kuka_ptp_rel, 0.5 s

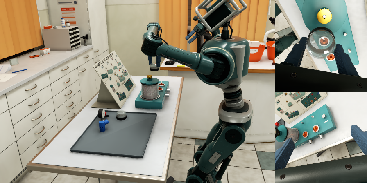R joints 19 68 50 140 -71 107 57, 286 -315 333, 67 32 -68, 4 -92 -39, 110. L joints 112 21 -89 96 -69 97 141, 412 38 248, 0 1 -100, 90 -43 -1, 54. Torso joints 425. Base. Camera -91 1487 659, 37 -86 -35, -93 -38 -4

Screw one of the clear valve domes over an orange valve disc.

R: PTP_REL {A1 0.02, A2 0.08, A3 -0.05, A4 0.03, A5 0.02, A6 -0.07, A7 0.06}
L: PTP_REL {A1 -6.52, A2 -11.05, A3 -5.11, A4 -3.31, A5 -6.12, A6 -8.64, A7 7.26}
L: GRIP(43.6)
